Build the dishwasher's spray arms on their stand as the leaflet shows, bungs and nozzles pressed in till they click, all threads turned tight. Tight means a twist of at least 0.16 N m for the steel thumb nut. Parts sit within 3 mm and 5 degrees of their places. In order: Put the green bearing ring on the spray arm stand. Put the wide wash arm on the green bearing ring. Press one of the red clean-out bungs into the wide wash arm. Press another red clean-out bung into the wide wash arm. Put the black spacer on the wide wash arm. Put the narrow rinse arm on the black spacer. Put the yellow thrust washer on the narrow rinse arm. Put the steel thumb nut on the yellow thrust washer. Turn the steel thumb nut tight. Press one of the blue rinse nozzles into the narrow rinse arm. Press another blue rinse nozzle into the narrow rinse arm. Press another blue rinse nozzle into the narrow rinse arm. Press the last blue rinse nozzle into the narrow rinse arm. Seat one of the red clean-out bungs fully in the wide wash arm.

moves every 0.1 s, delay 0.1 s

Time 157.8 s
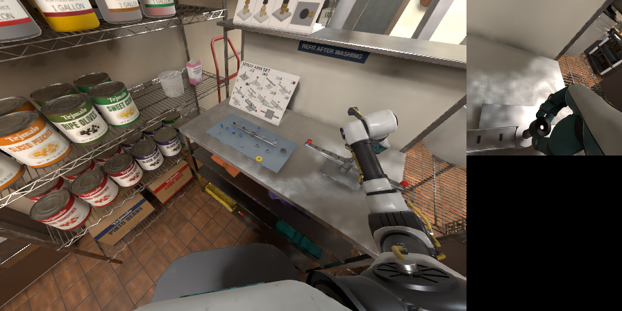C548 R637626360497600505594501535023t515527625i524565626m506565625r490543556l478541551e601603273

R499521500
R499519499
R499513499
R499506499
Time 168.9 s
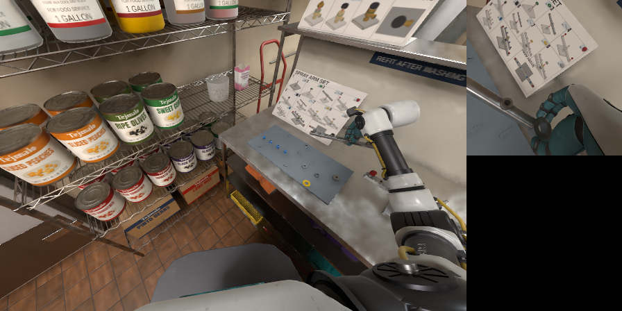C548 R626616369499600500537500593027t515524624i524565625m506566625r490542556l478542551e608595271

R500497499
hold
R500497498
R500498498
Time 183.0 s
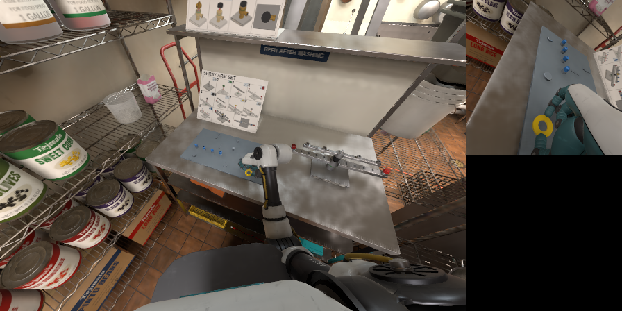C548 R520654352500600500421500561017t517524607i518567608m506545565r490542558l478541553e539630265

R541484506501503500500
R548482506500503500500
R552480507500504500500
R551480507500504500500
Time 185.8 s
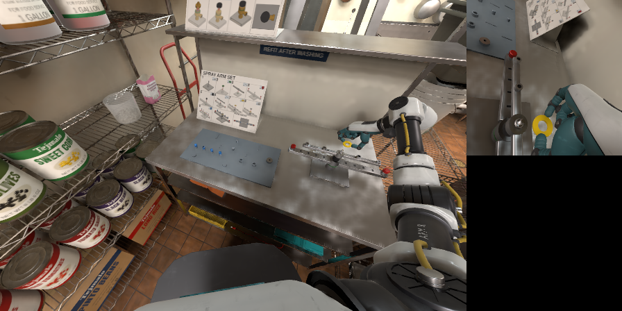C548 R626623369499600498439501579017t517524607i518567608m506545565r490542558l478541553e606586282

R488499488492500504500
R492502492495500503500
R495504496
R498506498
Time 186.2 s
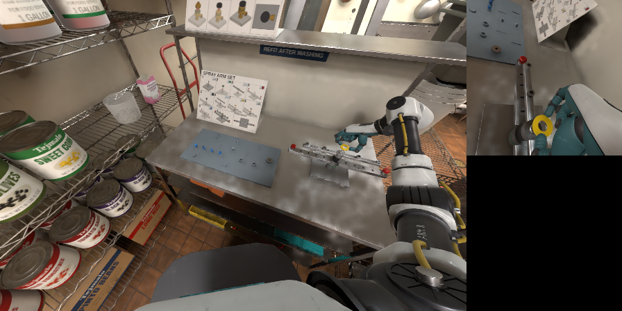C548 R622624364494599488439505579017t517524607i518567608m506545565r490542558l478541553e606587282

R499507498
R499507498
R498507498
R498506499
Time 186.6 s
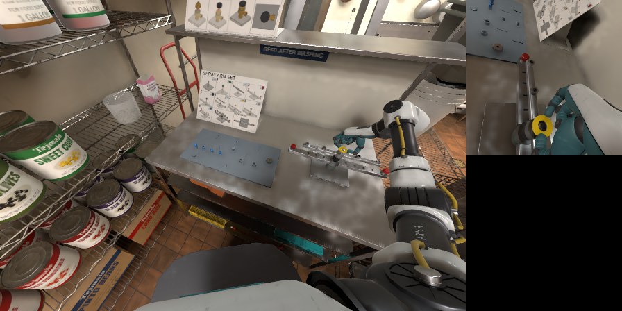C548 R622627364494599488439505579017t517524607i518567608m506545565r490542558l478541553e605588282

R499505499
R499504499
R499503498
R499502498
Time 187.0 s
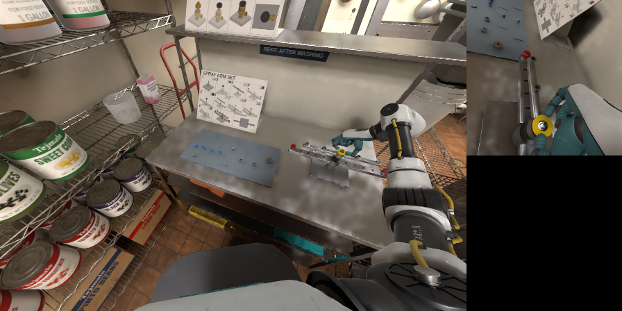C548 R622631364493599488439505579017t517524607i518567608m506545565r490542558l478541553e605589282

hold
hold
Rt499501499i501496498
R499500499i500499500
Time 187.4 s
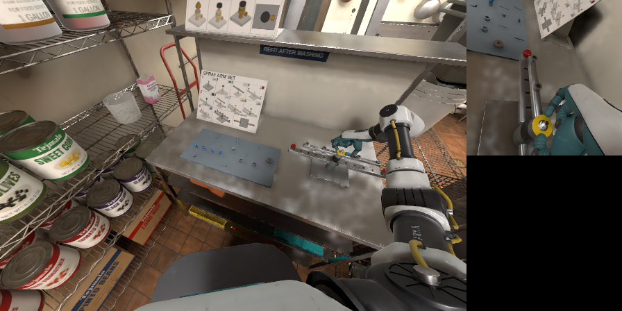C548 R622631364494599488439505579017t517524607i518567608m506545565r490542558l478541553e605589282

R499499499t500499500i500501500
R498496498t500497500i500504500
R498486498t499494500i499506500
R495477499500501500500t499494500i498508500m500499504r500499503l500500502
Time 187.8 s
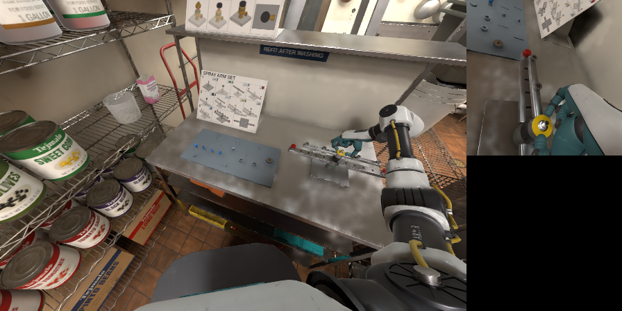C548 R622631364494599488439505579019t517523607i518569608m506545565r490542558l478541553e604589282

R480476502501504499500m500499507r500497503l501497503
R463482504502508498500m500499507r500499506l501498504
R451489504502510498500m500500505l500500503
R448492505502510499500r500501503l500500503
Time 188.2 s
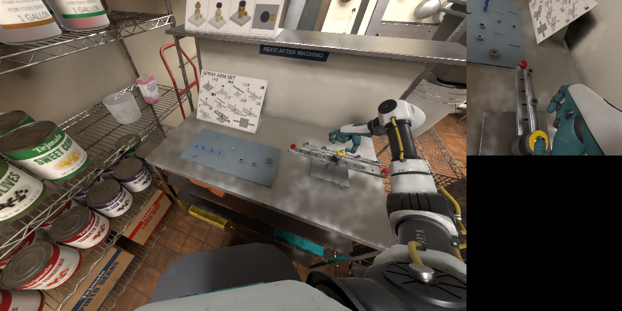C548 R612623366495599490445505583028t516517607i516577608m506543572r490540563l479539556e607592276

R448494506502510499500m500500502r500500502
R449495507502511498500m500500501
R449497506502511498500l500500501
R452501505502510499500
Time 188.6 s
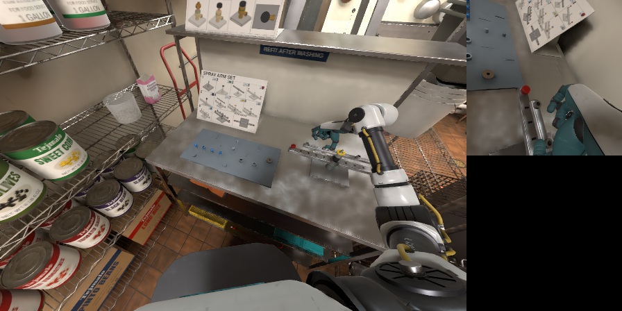C548 R591621368496600494459504591028t516517607i516577608m506543574r491540566l479539559e599602276

R466509503501507499500
R482516502
R494512500
R499504499501500500500
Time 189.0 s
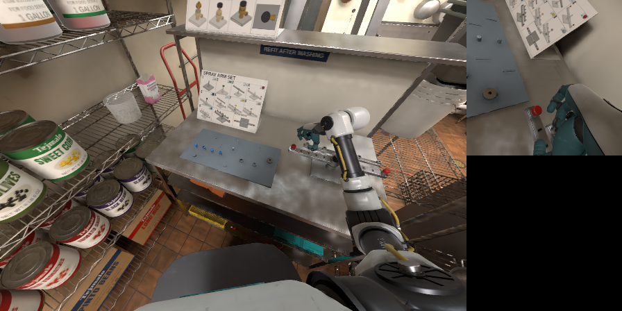C548 R580625370497600495466503594028t516517607i516577608m506543574r491540566l478539559e591609277

hold
hold
hold
Rt501500501i500501502m500500501
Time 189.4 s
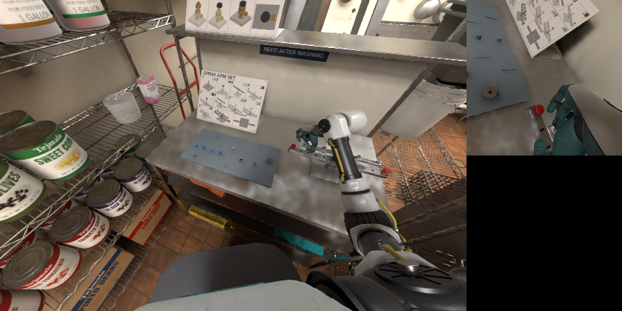C548 R580627370497600496466502594028t516517607i516577608m506543574r491540566l478539559e590610277

Rt502496508i500507510m500501512
Rt502486515i502518516m499515535
Rt499477515i505524513m499537546
Rt499477507i507518505m501557535
